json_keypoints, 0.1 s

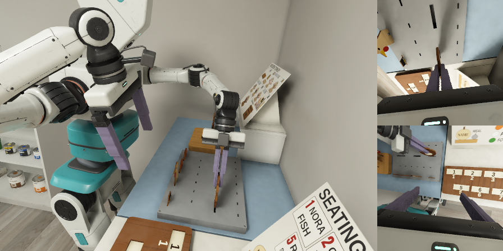R 314 -294 281, 17 26 -95, 3 -97 -26, 128. L 510 -133 99, 3 -34 -94, 100 7 1, 6. Base. Camera 529 -724 531, -19 90 -39, 97 24 7
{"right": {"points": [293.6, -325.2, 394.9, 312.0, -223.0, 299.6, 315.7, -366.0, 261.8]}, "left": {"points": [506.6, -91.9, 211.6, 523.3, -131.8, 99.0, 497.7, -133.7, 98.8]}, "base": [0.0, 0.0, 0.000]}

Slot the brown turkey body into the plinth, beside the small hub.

{"right": {"points": [293.5, -324.9, 394.5, 311.9, -222.8, 299.0, 315.7, -365.8, 261.4]}, "left": {"points": [497.4, -57.1, 216.6, 510.9, -97.2, 103.9, 490.9, -98.7, 103.8]}, "base": [0.1, -0.1, 0.000]}
